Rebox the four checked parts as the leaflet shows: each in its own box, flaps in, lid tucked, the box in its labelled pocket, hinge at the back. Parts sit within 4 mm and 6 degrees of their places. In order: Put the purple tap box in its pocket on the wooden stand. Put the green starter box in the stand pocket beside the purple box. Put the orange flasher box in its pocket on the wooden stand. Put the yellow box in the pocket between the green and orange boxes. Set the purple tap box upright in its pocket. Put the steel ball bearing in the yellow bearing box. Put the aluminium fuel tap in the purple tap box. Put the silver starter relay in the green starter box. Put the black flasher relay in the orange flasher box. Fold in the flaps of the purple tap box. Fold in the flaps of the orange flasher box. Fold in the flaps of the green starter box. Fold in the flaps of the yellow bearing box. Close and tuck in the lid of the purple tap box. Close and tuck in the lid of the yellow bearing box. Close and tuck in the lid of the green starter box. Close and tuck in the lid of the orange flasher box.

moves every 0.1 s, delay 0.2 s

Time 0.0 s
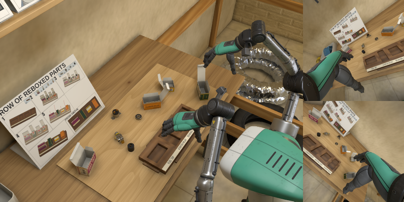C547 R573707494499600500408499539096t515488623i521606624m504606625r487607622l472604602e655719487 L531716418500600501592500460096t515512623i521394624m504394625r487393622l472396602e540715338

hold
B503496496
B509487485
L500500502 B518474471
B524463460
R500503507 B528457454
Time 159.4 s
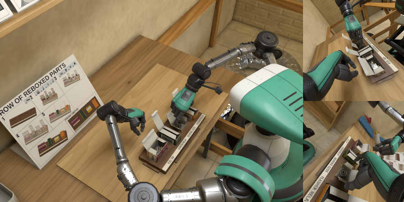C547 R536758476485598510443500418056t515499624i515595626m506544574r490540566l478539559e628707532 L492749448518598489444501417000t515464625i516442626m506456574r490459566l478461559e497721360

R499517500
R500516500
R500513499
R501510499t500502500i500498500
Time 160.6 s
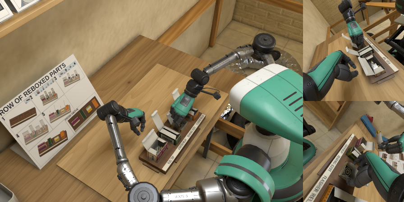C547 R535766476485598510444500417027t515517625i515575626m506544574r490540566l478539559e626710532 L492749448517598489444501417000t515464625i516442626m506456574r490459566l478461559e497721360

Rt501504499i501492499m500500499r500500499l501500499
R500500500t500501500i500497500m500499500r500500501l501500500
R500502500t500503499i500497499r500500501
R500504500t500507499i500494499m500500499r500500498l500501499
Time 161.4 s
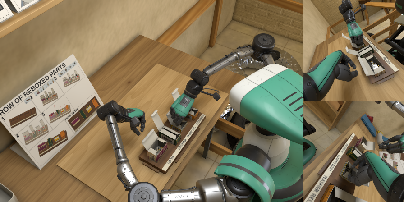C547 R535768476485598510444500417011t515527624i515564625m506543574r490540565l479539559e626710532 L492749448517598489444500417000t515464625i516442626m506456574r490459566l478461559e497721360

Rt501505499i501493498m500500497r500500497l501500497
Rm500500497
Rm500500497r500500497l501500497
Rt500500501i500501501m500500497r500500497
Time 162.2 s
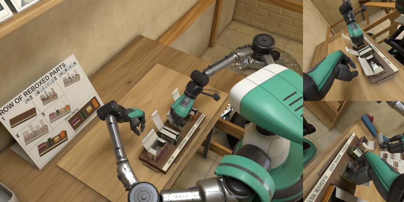C547 R535769476485598510444500417007t515531624i516562625m507543572r490540564l479539558e626710532 L492749448517598489444501417000t515464625i516442626m506456574r490459566l478461559e497721360

Rt500501500i500500499m500500497l500500498
Rt500499500i500501500
Rt500498500i500502500m499500500
Ri500502501
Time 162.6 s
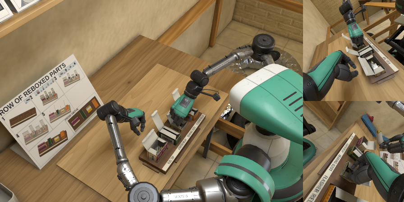C547 R535769476485598510444500417004t515533624i516561624m507543570r490541563l479539557e626710532 L492749448517598489444501417000t515464625i516442626m506456574r490459566l478461559e497721360

Rm500500502r500500501l500500501
hold
hold
Rt500499500i499501500
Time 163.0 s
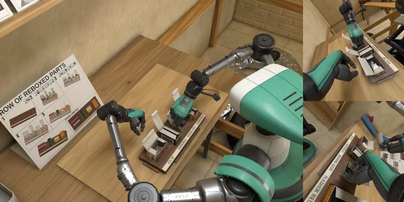C547 R535769476485598510444500417007t515531624i516563625m506543571r490541563l479539557e626710532 L492749448517598489444501417000t515464625i516442626m506456574r490459566l478461559e497721360

hold
Rt500499501m500500501r500500501l500500501
hold
Rt500501500i500499500l501500500
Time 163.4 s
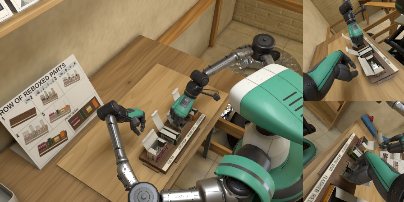C547 R535769476485598510444500417008t515530624i515563625m507543572r490541564l479539558e626710532 L492749448517598489444500417000t515464625i516442626m506456574r490459566l478461559e497721360

Rm500500499r500500499
hold
Rt500499500i500501500
Ri500501500r499500500
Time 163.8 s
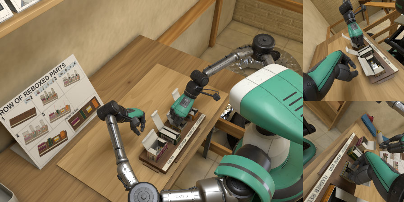C547 R535769476485598510444500417007t515531624i515563625m507543572r491541564l479539558e626710532 L492749448517598489444501417000t515464625i516442626m506456574r490459566l478461559e497721360

Rm500500501
Rr500500501
hold
Rl500500501
hold
hold
hold
hold
hold
Rm499501501
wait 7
Rm500500499
hold
hold
R500499500
R500491500
R500482500t500502500i500497500e500491498
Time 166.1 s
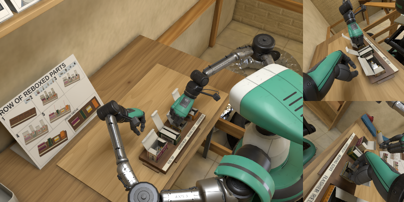C547 R535768476485598510444500417008t515531624i515563625m506544572r490541565l479539559e626710532 L492749448517598489444501417000t515464625i516442626m506456574r490459566l478461559e497721360

R497471503499499498500t500504499i500495499m500500499r500500498l500500498
R493465507498498496500t500500501i500499500m500500502r500500501l500500501
R483464514495497493500t500502501i500497501
R475469521494495491500t500502501i500498501
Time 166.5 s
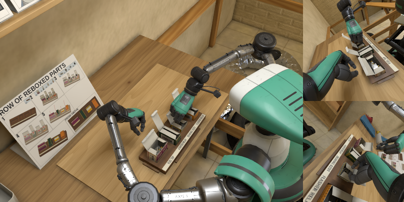C547 R535760476487599509444500417004t515533623i516560625m506544572r490541564l479539558e626707532 L492749448517598489444500417000t515464625i516442626m506456574r490459566l478461559e497721360

R469479527493494489500t500502500i500499500e463499493 L499500500
R468490528493494488500t500507498i501494498m500500499r500500499l500500499e458500490
R475502521494496490500t500502500i500499500m500499500r500500501l501500500
R485510512496497493500m500500501
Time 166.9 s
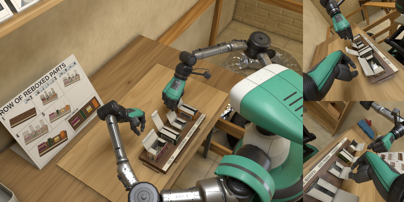C547 R525750485499600500450499413002t515534625i516559625m506544574r490541566l479539560e613706529 L492749448517598489444500417000t515464625i516442626m506456574r490459566l478461559e497721360

R494509505m500500501r500500501
R499504502
hold
R501500500500500500500
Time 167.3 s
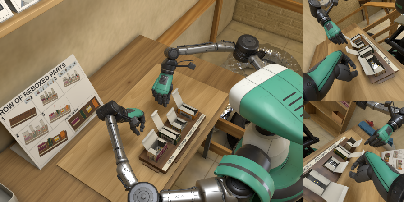C547 R520752489507600494453499411000t515536625i516558626m506544575r490541566l479539560e606708528 L492749448517598489444500417000t515464625i516442626m506456574r490459566l478461559e497721360

hold
hold
hold
R499500500
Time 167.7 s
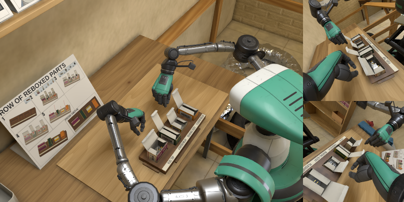C547 R520752489507600494454499411000t515536625i516558626m506544575r490541566l479539560e607708528 L492749448517598489444501417000t515464625i516442626m506456574r490459566l478461559e497721360

hold
hold
hold
R502510499 L504510498501501501500
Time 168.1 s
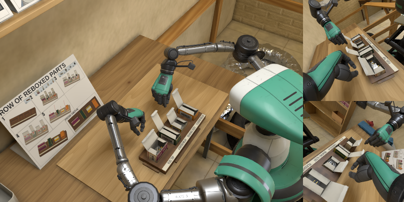C547 R520752489507600494453499411000t515536625i516558626m506544575r490541566l479539560e606708528 L492749448517598489444501417000t515464625i516442626m506456574r490459566l478461559e497721360

R504520499 L507519496501503502500
R506521498501497502500 L508519495503506503500
R506511497502493505500 L507509495505509505500
R509499493506485509500 L509497494508515508500
R513491490509479513500e509493502 L512490493510521512500
